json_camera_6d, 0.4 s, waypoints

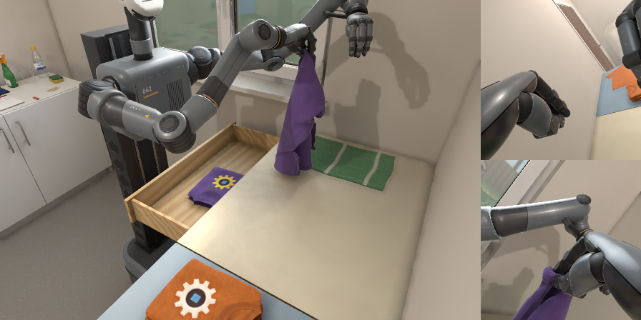R 208 -355 1023, 55 41 73, 63 -78 -3, 0, tips 14 38 123, 24 50 125, 6 52 125, -13 47 121. L 342 -325 947, -4 100 6, 9 -5 99, 0, tips 11 -44 120, 24 -51 125, 6 -55 126, -13 -52 121. Base. Camera 911, -2 -82 -57
{"right": {"position": [0.208, -0.355, 1.023], "rotation": [-0.550, -0.478, 0.685, 0.631, -0.775, -0.035], "gripper": 0.000, "thumb": [0.014, 0.038, 0.123], "index": [0.024, 0.050, 0.125], "middle": [0.006, 0.052, 0.125], "ring": [-0.013, 0.047, 0.121]}, "left": {"position": [0.342, -0.325, 0.947], "rotation": [-0.995, -0.042, 0.093, 0.095, -0.054, 0.994], "gripper": 0.000, "thumb": [0.011, -0.044, 0.120], "index": [0.024, -0.051, 0.125], "middle": [0.006, -0.055, 0.126], "ring": [-0.013, -0.052, 0.121]}, "base": [0.000, 0.000, 0.000]}

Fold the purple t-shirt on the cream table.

{"right": {"position": [0.208, -0.355, 1.023], "rotation": [-0.550, -0.478, 0.685, 0.631, -0.775, -0.035], "gripper": 0.000, "thumb": [0.023, 0.077, 0.102], "index": [0.022, 0.025, 0.111], "middle": [0.006, 0.039, 0.118], "ring": [-0.013, 0.047, 0.121]}, "left": {"position": [0.341, -0.325, 0.947], "rotation": [-0.995, -0.042, 0.093, 0.095, -0.054, 0.994], "gripper": 0.000, "thumb": [0.010, -0.045, 0.120], "index": [0.024, -0.050, 0.124], "middle": [0.006, -0.053, 0.126], "ring": [-0.013, -0.052, 0.121]}, "base": [0.000, 0.000, 0.000]}
